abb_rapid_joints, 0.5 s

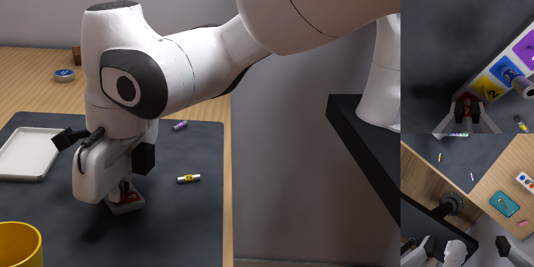R joints 49 -28 -35 138 -6 59 -192, 490 -250 306, 5 20 -98, 52 -84 -15, 80. L joints -14 51 45 94 -44 54 23, 683 93 33, 0 1 -100, -42 -91 -1, 12. Camera 627 771 485, -8 -88 -46, -100 8 4
T_ROB_R: MoveAbsJ [49.0,-27.8,-34.8,138.4,-6.0,58.7,-191.6], vmax, fine, tool0;
T_ROB_R: g_MoveTo 80.0;
T_ROB_L: MoveAbsJ [-13.5,51.4,44.5,94.0,-43.6,53.6,23.0], vmax, fine, tool0;
T_ROB_L: g_MoveTo 11.7;

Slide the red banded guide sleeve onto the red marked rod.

T_ROB_L: MoveAbsJ [-13.5,51.5,44.5,94.0,-43.7,53.5,23.0], vmax, fine, tool0;
T_ROB_L: g_MoveTo 24.9;
